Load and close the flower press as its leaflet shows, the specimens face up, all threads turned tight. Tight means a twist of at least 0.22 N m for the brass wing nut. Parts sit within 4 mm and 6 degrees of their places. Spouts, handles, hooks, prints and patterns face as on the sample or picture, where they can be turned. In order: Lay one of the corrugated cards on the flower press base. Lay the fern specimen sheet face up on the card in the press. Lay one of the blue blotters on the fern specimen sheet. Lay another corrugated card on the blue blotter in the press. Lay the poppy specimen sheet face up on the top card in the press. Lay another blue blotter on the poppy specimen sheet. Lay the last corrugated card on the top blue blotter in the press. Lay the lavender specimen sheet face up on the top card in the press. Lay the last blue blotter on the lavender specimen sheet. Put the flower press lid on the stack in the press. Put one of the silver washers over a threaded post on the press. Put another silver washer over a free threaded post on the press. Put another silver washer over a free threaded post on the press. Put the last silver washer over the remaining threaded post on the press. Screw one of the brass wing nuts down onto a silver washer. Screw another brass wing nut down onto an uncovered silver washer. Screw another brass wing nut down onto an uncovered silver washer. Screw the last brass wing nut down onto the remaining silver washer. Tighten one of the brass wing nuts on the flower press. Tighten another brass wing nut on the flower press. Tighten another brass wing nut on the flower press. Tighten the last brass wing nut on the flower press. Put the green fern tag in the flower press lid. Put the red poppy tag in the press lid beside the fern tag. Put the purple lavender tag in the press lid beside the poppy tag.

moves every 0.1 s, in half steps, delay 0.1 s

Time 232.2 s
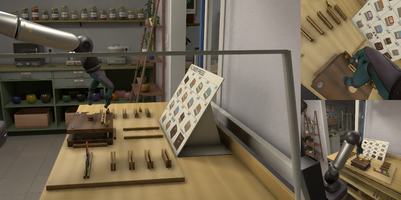C513 R450572551474596491591528531031t515514624i515578625m507543574r490540566l478539560e366490499

R487502532500524494500t500512500i500488500
R476508567502546490500t500512500i500488500
R467516595502566484500t500504500e481472584
R460526618500578480500t500503500e493478597
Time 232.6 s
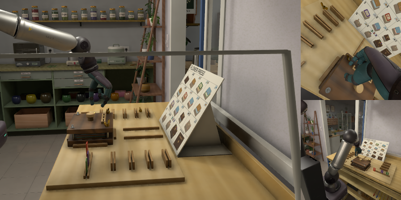C513 R447573560477597496596524511012t515526625i515565626m507543574r490540566l478539560e363487508

R457538626499586476500t500502499i500496499e516492604
R456548633496590476500t500501500i500499500e546510609
R456558636493592476500t501506499i501494499l501500499e572532619
R457560632492588477500t501513497i502488496m500500497r500500497l501501498
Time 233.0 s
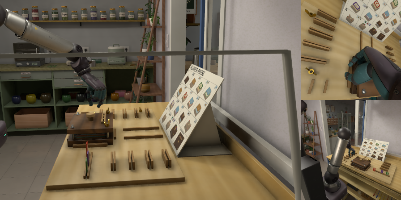C513 R440581581488599503592512463008t515529624i515562625m507543574r490540566l479539560e369488525

R460562621491580479500t500501500i500502500m499500501r500500501l501500500
R467556595490562484500r500500501l500500501
R476544565493542490500m500500502
R485528534497524494500
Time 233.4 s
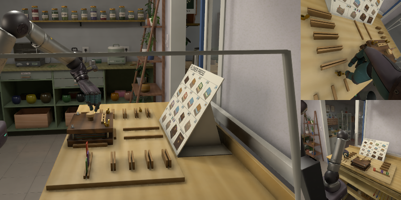C513 R435590598499600500573501431007t515531624i516562625m506544575r490540566l479539560e380496544

hold
hold
R497500500
hold
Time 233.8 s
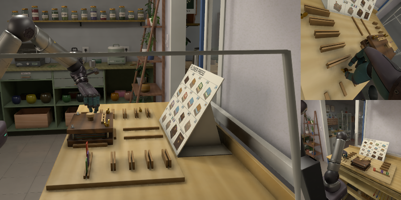C513 R434592600500600500569500428008t515530624i516563625m506544574r490540566l479539560e381498547

hold
R497512497500498500500
R496524496
R496528496500498500500
R497522497500498500500
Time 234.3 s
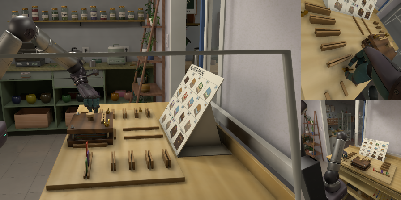C513 R434595600500600500570500428008t515530624i516563625m506544574r490540566l479539560e382499548

R499512499
R499506499
hold
hold
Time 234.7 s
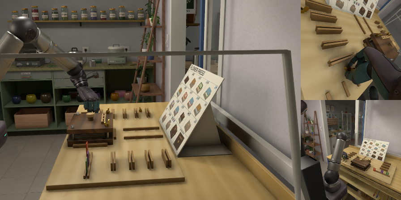C513 R434597600500600500570500429008t515530624i516563625m506544574r490540566l479539560e382499548

R499498499500506500500t500504500i500496500
R500498497500510500500
R500498497500510500500t500504500i500496500
Rt500502500i500497500
Rt501504499i501495499m500500499r500500499l500500499
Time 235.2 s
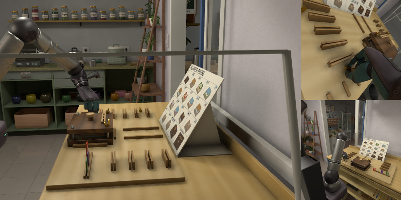C513 R434597600500600500567500426004t515533624i515561626m507544574r490540566l479539560e383500549

R497500497t501510497i502490497m500500497r500500497l501500497
Rt501514495i502487495
Rm500500497r500500497l501501497
Rt501514496i502486495m500500497r500500497l501500497
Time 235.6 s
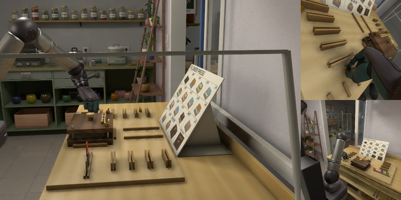C513 R434597600500600500566500425002t515534624i516559625m507544572r490540563l479539557e383500549

Rm500500497l501500498
Rm500500497r500500497l500500498
hold
Rm500500497r500501497l500500498
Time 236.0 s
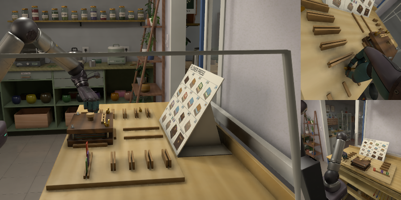C513 R434597600500600500566500425002t515534624i516559625m507544568r490540559l479540554e383500549

hold
R499494499m500500497r500501498l500501498
R497488497
R497474489500494500500m500501497r500501499e492488480
R494458473500482500500
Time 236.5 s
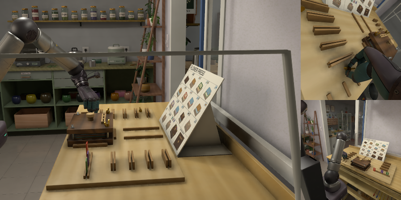C513 R434596600500600500567500425002t515534624i516559625m507544564r490541557l478540552e382499548

R490444446500464500500r499501499l500501499
R485436418500442500500
R478434391500422500500
R475436372500408500500
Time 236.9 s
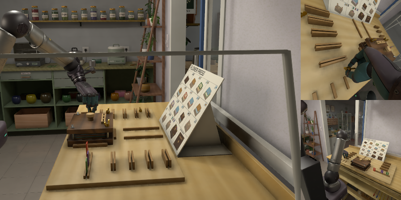C513 R433588591499600500581500442002t515534624i516559625m507545563r490542556l478541551e370489534

R472446375499410501500
R476458393497424500500
R481470416499438499500
R485476426499446499500
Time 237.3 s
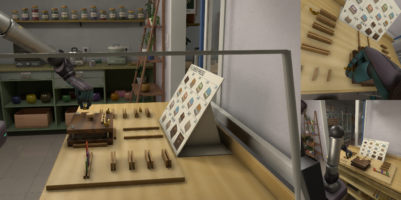C513 R429579572499600499599501486002t515534624i516559625m507545563r490542556l478541551e344480523

R487478432499450499500
R490484435499454499500
R492488439500456497500
R493492446500462497500
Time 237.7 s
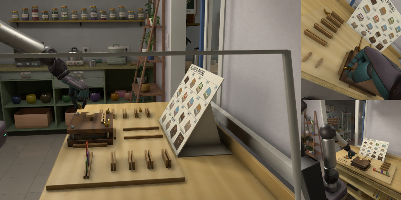C513 R427576561499600498599501513002t515534624i516559625m507545563r490542556l478541551e330479525

R495496457500470497500
R498500472500480497500
hold
R499502493
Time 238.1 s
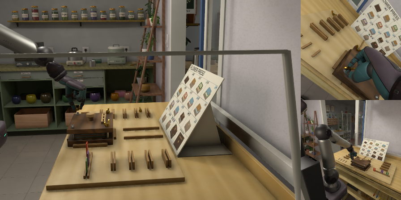C513 R427576554501600499596500529002t515534624i516559625m507545563r490542556l478541551e327480526

hold
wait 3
R499500499
R499502499501500501500
R499504501
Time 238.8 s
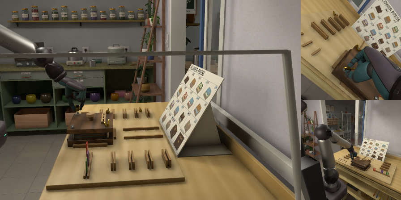C513 R427576554501600499595500530002t515534624i516559625m507545563r490542556l478541551e327480526

R499504501
R499504501
R499506499
R499506499
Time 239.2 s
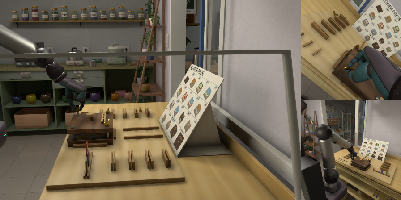C513 R427577554500600499595500530002t515534624i516559625m507545563r490542556l478541551e328480525

R499506499
R499506499
R499508499
R499510499
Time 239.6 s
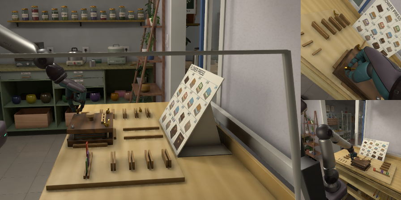C513 R427578554500600499595500530002t515535624i516559625m507545563r490542556l478541551e329480525

R499510499
hold
R499498499
hold
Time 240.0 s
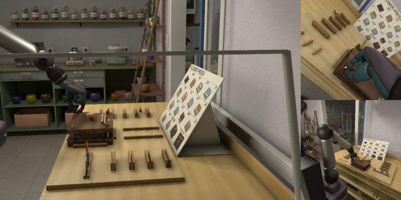C513 R427579555500600499595500530002t515535624i516559625m507545563r490542556l478541551e330479525

hold
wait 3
R497498497t502511496i502489496r500501500
R497494497500500503500t501504499i501496499
R497490500498500513500t500499500i500501500r500499500
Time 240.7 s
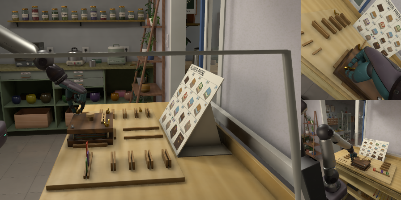C513 R427579555500600499595500530002t515535624i516560626m507545563r490543556l478541551e329480525

R497484500497500523500t500497500i500502500r500499500
R497482500494500531500t500495500i500504499
R496482496491500534500t500485500i500514499m500500502r500499502l500499501
R493484481491500531500t500482500i499520499m500499507r500499506l501498505
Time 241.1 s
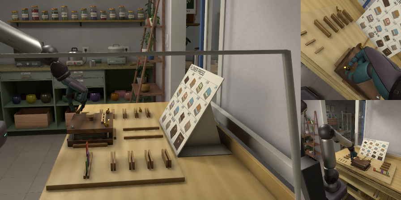C513 R426577555485599496594515530012t515528624i516567625m507545563r490541557l478541551e334479524

R491488467492502527500i499514500m499500507l501499504
R481492460494502517500i500505500m499500506
R470494463m500499505r500500502l500500502
R457496475i500499500m500499504r500500502
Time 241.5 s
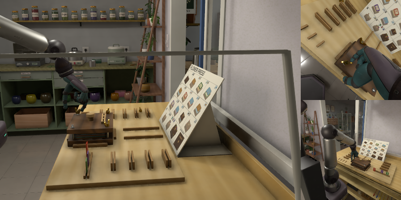C513 R423575549474596492592527528033t515515624i515582625m506544571r490541562l478540555e335480523

R451498486i500497500r500500502l500500502
R452500505i500495500r500500502l500500502
R457500522r500500502
R471500536i500493500l501500502
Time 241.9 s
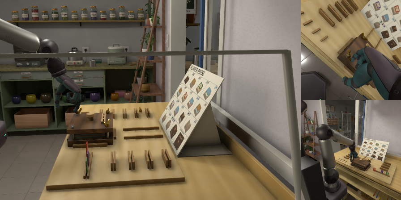C513 R416575549474596492592527528033t515514624i515582625m506544574r490541565l478540558e327480526

R488500545
R507500545
R525500540l500499501
R538500525i501501501
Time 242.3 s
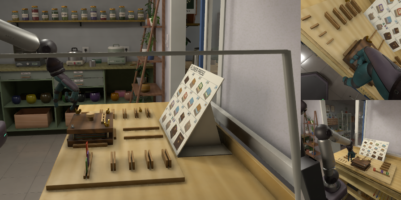C513 R416575556474596492592528528029t515514624i515574625m506543574r490541566l479539559e329480525

R545502510i501503501
R546500490i501505501
R540500475i500507500
R528500460i499508500
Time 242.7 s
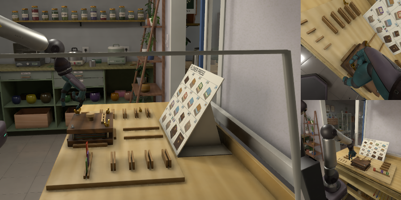C513 R423575556473596492592528528029t515514624i516575626m506543574r490541566l478539560e337480523

R512500452i499508500
R493500452500500500500
R476500457i498504500
R461500471i498501500
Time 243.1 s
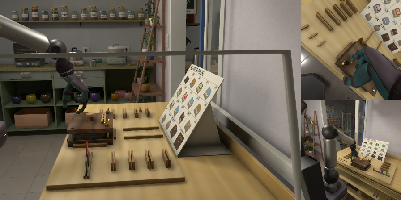C513 R423575550474596492592528528034t515514624i516584626m506544574r490541566l478539560e335480523

R454500486i498498500
R453500503i499496500
R456500517i500494500
R468500533i501492500
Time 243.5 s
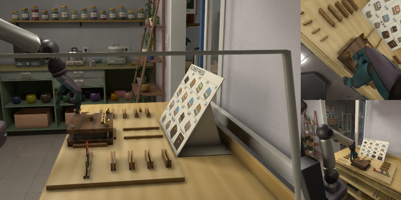C513 R417575549474596492592528528035t515514624i513586625m506544574r490541566l478539560e328480526

R482500542i502491500
R502500545i502492499
R519500543
R535500531i502498500
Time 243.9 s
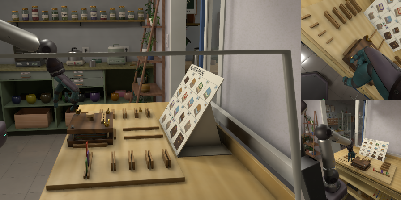C513 R415575555473596491592528528029t515514624i515574624m506543574r490541566l478539560e329480525

R545500515i501502501
R545500495i501504501
R541500480i500507501
R529500464i499508501
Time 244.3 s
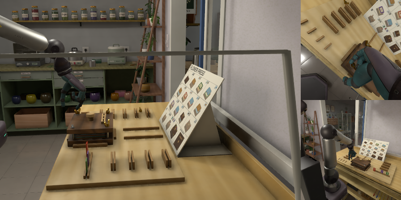C513 R422575557473596492592528528028t515514624i517573625m506543574r490541566l478539560e337480523

R517500454i499509501
R498500452i498507500
R480500456i498505500
R463500467
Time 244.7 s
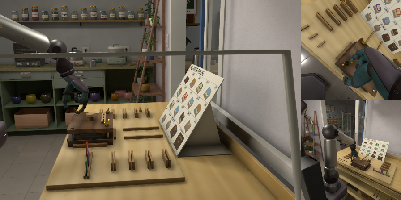C513 R424575550473596492592528529034t515514624i515583626m506544574r490541566l478539560e336480523

R454500481
R452500499i499497499
R454500516i500494499
R468500530i500493500
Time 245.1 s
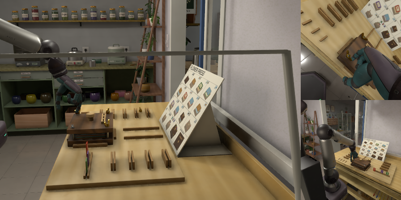C513 R417575549474596492592528528035t515514624i514586625m506544574r490541566l478539560e328480526

R482500539i501492500
R492500532i502492500
Ri502493500
hold
